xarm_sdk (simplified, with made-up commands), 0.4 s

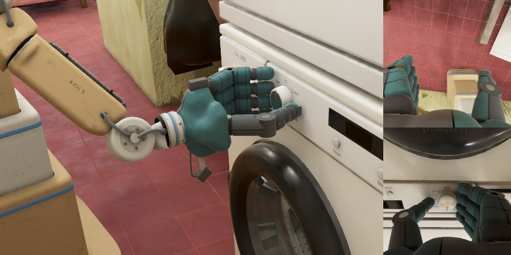R 416 -676 776, 98 -18 0, 18 98 0, 57, tips 0 -47 181, 43 36 184, 14 36 184, -14 36 184, -43 36 184. L 653 241 834, 0 0 -100, 0 -100 0, 156, tips 0 97 180, 43 -93 183, 14 -93 183, -14 -93 183, -43 -93 183. Camera -125 -1335 1164, 44 78 -45, 84 -53 -9
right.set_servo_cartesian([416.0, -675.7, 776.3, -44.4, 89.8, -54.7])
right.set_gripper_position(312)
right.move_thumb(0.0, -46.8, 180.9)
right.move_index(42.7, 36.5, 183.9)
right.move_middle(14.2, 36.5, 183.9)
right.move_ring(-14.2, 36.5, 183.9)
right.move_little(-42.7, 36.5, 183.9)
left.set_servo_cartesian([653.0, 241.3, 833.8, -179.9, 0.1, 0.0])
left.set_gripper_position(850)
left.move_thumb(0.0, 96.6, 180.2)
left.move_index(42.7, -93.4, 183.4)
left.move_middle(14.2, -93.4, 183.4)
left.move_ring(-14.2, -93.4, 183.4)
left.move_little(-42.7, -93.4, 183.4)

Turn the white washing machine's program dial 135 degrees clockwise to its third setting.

right.set_servo_cartesian([416.1, -675.4, 776.7, -53.9, 89.7, -64.2])
right.set_gripper_position(144)
right.move_thumb(0.0, -27.6, 180.0)
right.move_index(42.7, 23.8, 183.1)
right.move_middle(14.2, 30.8, 183.1)
right.move_ring(-14.2, 30.8, 183.1)
right.move_little(-42.7, 23.8, 183.1)
left.set_servo_cartesian([653.2, 241.8, 833.7, -179.9, 0.1, 0.0])
